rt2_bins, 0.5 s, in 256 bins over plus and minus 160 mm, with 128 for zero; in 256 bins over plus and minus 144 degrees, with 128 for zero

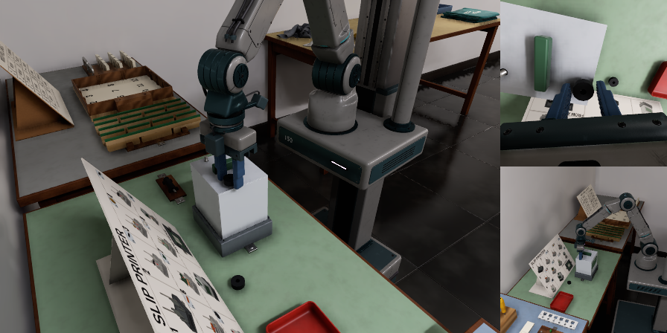R 527 124 195, 0 0 -100, -17 99 0, 36. Base. Camera 853 615 610, -51 -66 -55, -78 62 -2

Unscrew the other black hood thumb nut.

0 128 128 128 128 128 75 170 128 128 128
